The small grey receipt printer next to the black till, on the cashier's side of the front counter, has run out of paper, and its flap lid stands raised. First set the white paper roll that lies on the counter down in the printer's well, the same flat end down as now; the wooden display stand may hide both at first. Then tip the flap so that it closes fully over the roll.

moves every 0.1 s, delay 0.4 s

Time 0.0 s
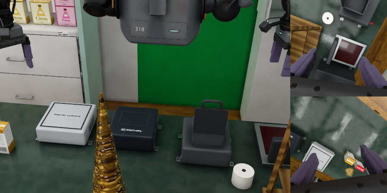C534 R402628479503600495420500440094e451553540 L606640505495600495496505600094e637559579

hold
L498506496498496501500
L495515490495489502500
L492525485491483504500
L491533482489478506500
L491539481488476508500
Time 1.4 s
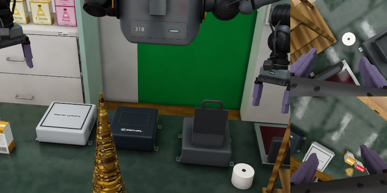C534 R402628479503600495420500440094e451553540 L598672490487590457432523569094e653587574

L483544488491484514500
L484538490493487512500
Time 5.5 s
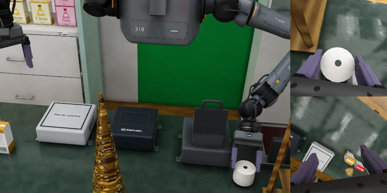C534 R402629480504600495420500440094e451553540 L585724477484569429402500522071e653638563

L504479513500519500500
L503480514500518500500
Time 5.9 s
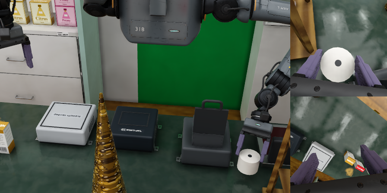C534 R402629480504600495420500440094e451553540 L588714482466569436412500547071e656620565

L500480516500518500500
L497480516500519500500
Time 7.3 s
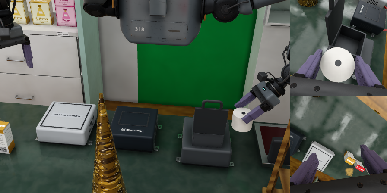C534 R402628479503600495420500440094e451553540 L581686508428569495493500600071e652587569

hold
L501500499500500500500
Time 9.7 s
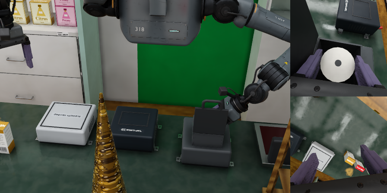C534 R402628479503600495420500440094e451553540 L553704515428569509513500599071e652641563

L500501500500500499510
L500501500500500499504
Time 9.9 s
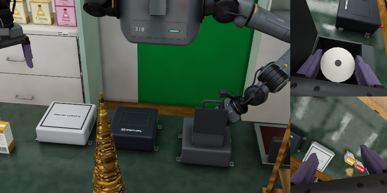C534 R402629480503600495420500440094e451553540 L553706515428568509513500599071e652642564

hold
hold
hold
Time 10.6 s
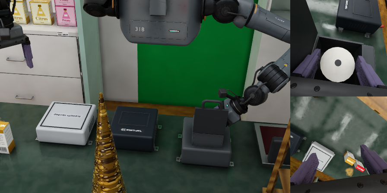C534 R402629479503600495420500440094e451553540 L553706515428569509513500599078e652642563

hold
hold
L500491501
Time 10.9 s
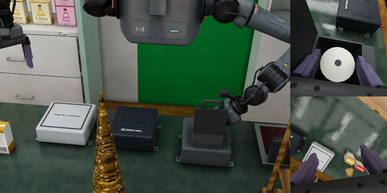C534 R402629480503600495420500440094e451553540 L553706515428569509513500599078e652642563

L502481501
L513477499
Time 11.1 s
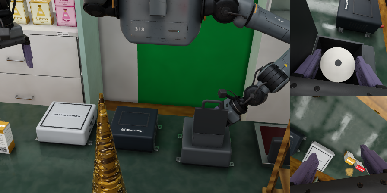C534 R402629479503600495420500440094e451553540 L553706515428569509513500599075e651642563

L523478498
L526480498
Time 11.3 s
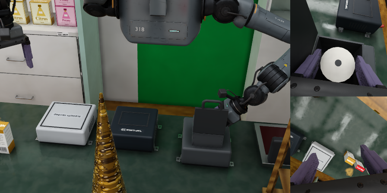C534 R402628479503600495420500440094e451553540 L553706515428569509513500599075e651642563

L527483498e500419494
L530483497
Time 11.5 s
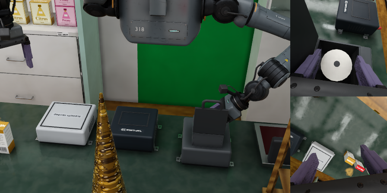C534 R402628479503600495420500440094e451553540 L554701515428569509513500599075e653638563

L534482496
L531482492
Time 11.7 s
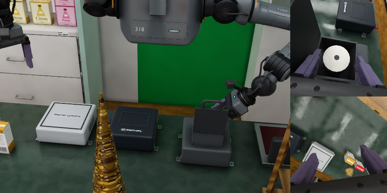C534 R402629480504600495420500440094e451553540 L560696515429569509512500599075e655627564

L523481484
L512484477
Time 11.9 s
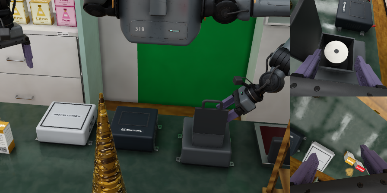C534 R402628479504600495420500440094e451553540 L566692515429569509513500599075e655608562

L501488473
L490491476
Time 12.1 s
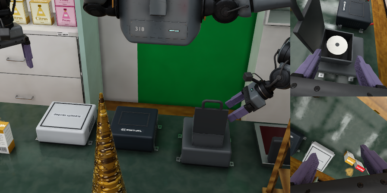C534 R402629479504600495420500440094e451553540 L574688514429569509513500599075e654595563

L479492484e499512486
L472494493
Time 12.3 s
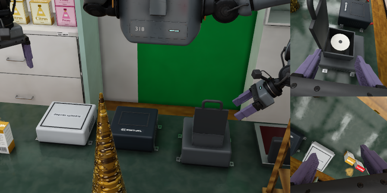C534 R402629479504600495420500440094e451553540 L578684509428569509513500599075e653590564

L469496500
L473497509
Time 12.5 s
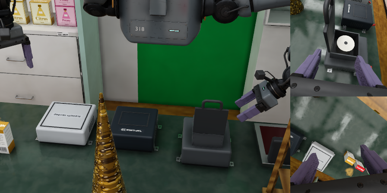C534 R402629479503600495420500440094e451553540 L578681503428569509513500599075e653593562

L482498520
L492499527e505498516
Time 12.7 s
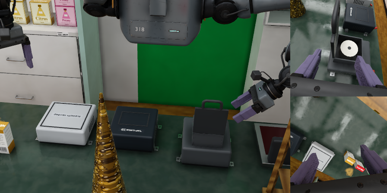C534 R402629479503600495420500440094e451553540 L572680500428569509513500599075e653596559

L500501530e501485518
L503505531e500480518
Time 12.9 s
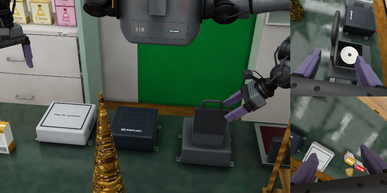C534 R402628479503600495420500440094e451553540 L565679501429569510513500599075e652596556

L504510531e498482514
L504514529e497485509
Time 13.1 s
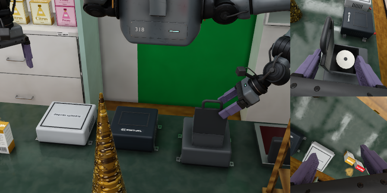C534 R402628479503600495420500440094e451553540 L562679506428569509512500599075e652597557

L504518526
L503521522
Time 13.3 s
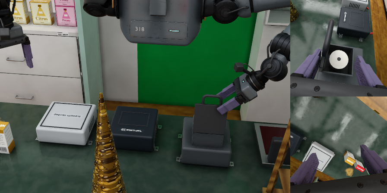C534 R402628479504600495420500440094e451553540 L563679513428569509513500599075e653594561

L503522517
L502522513
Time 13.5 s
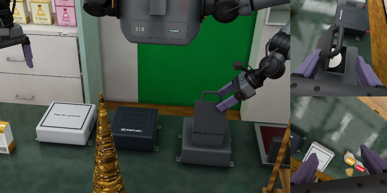C534 R402629479504600495420500440094e451553540 L563682520428569509512500599075e652590565

L502521509
L501517506
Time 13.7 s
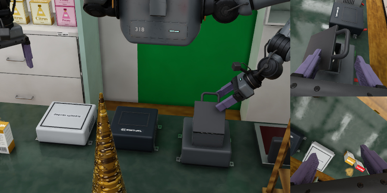C534 R402629479504600495420500440094e451553540 L564686525428569509513500599075e652588566

L501513503
L500511502
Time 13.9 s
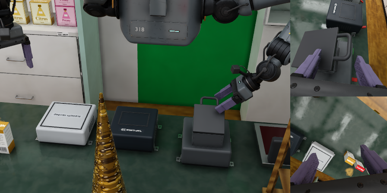C534 R402628479504600495420500440094e451553540 L565691528428569509513500599075e652589565

L500508501
L500505500
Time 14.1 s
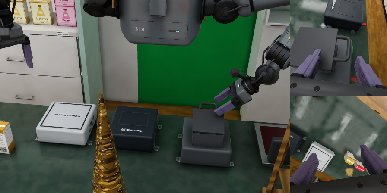C534 R402628479503600495420500440094e451553540 L565695530428569509513500599075e653593565

hold
hold
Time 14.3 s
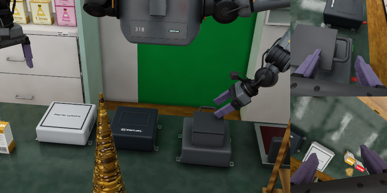C534 R402628479503600495420500440094e451553540 L565698531428569509513500599075e654595564

L504492498501500500503
L509479495501501500509
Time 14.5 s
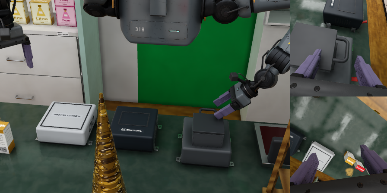C534 R402628479504600495420500440094e451553540 L565699531428569509513500599074e654597564

L515469491501504501500
L521465489501506501515
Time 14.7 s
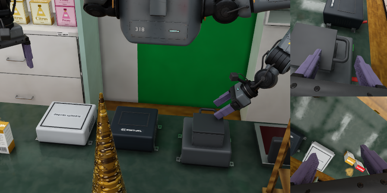C534 R402629479504600495420500440094e451553540 L565699531428569509513501599074e654597564

L524465487501507502500
L523467487501507503508
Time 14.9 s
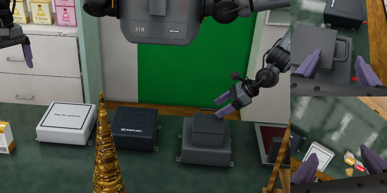C534 R402629480503600495420500440094e451553540 L566696530428568509513501599075e654595564

L519473489501506502500
L514481493501505501500
